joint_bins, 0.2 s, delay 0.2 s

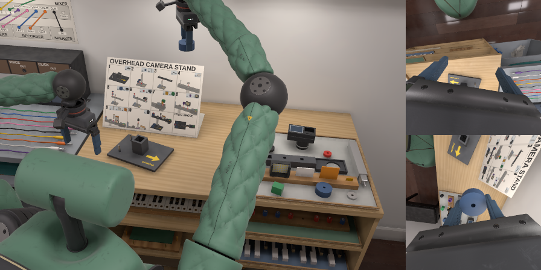R joints 125 2 -94 55 -60 107 -77, 814 162 439, 0 0 -100, 73 69 0, 51. L joints 139 72 -100 141 128 -101 72, 393 301 237, 0 0 -100, 0 100 0, 110. Torso joints 473. Base. Camera -276 -446 966, 72 36 -59, 45 -89 2

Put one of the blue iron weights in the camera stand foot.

125 123 128 136 129 119 138 96 128 128 128 128 128 128 128 255 127 128 128 128
